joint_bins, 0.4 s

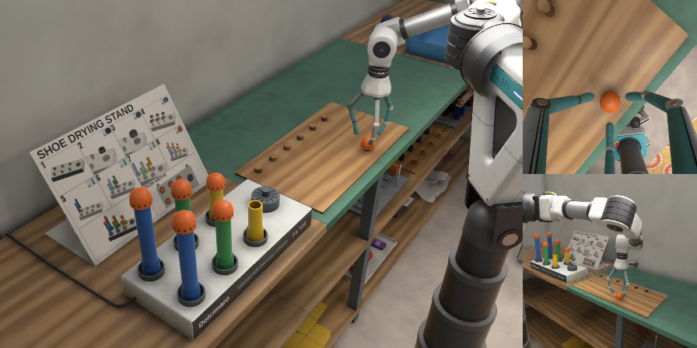R joints 87 135 -114 113 -99 64 17, 77 -582 880, 0 0 -100, -79 61 0, 64, tips 0 -38 199, 33 19 199, -33 19 199. Torso joints 438. Base. Camera 578 773 1742, -10 -80 -58, -99 12 1

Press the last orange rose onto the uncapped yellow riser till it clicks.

131 124 118 123 125 121 130 74 128 132 128 124 126 128 132 126 128 128 128 128 128
